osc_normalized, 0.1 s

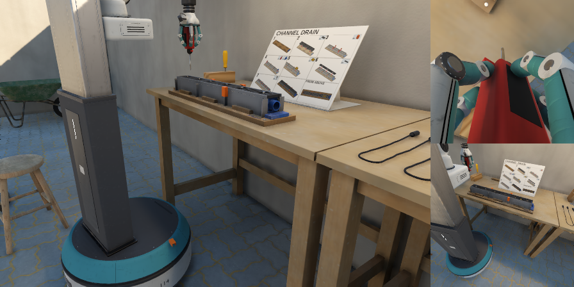R 501 85 1089, 0 2 -100, 49 87 1, 39, tips 0 -26 146, 27 -9 146, 17 22 147, -17 23 146, -27 -9 146. Base. Camera -493 -1157 1100, 65 68 -34, 72 -69 -1

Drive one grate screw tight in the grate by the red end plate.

[-0.119, -0.117, 0.013, -0.005, -0.003, 0.000, 0.69, 0.000, 0.000, 0.000, 0.000, 0.000, 0.000, 0.000, 0.000, 0.000, 0.000, 0.000, 0.000, 0.000, 0.000, 0.000, 0.000, 0.000, 0.000]
